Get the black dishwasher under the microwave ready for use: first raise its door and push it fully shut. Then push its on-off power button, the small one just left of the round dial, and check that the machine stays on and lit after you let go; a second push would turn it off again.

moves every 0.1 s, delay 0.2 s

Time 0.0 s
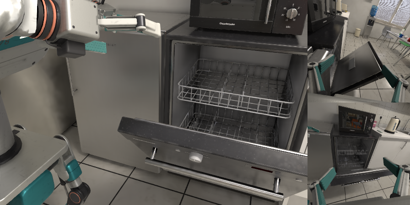C527 R487533387563534570578464448144e421552272 L474553521578533447446494416144e348552524

hold
R500498500 L500501500
R499494500e499498502 Le499499502
R499489501500500499500e497495504 Le498498503
R498484501e494490506 L500501500e497496505
R498481501499500499500e491485506 Le496495507
R499478500e488480506 Le496494509
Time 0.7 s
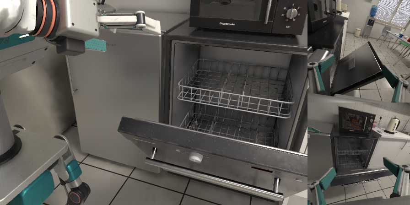C527 R487531387563534570577464448144e421551273 L475553521578532447446494416144e348552524

R499475500e486476506 Le495493510
R500474500e484474506 Le495492510
R500474500500500500500e483473506 Le494492510
R501474500e482472507 Le495492510
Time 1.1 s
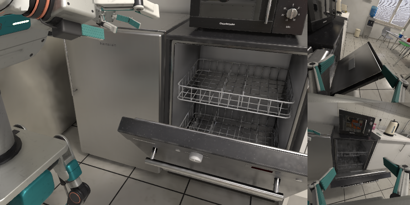C527 R486523387563534570577463449144e417545275 L475553521578532447446494416144e347551527

R500475500e482472507 Le495491510
R500477500e483474507 Le495491509
R501481499e485477506 L499500500e496491508
R502484499e487480505 Le497493506
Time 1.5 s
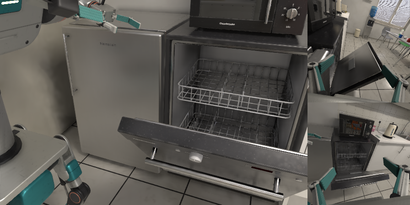C527 R486514388563534570577462449144e412536277 L475553521578532447446494416144e345549530

R502487499501500501500e490484505 L500499500e497494505
R501490499e492488504 L500499500
R501495500e495494503
R501499499500501501500e498498502
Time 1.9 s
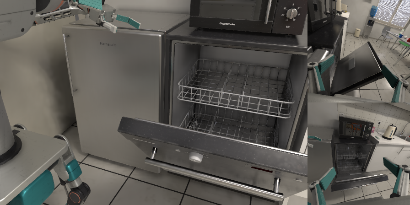C527 R487508387563534570577463449144e407528280 L474553521578532447446494416144e344546532

hold
hold
R500499500500500500500
hold
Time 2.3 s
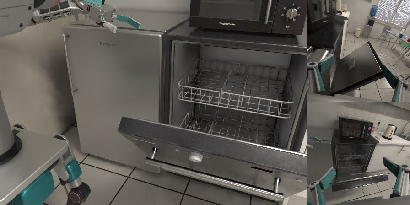C527 R487508387563534570577464448144e406528280 L474553521578533447446494416144e344545532

hold
L506497495502504503460
L513495490504508506460
L522494483506512509460
L528496478506515511500
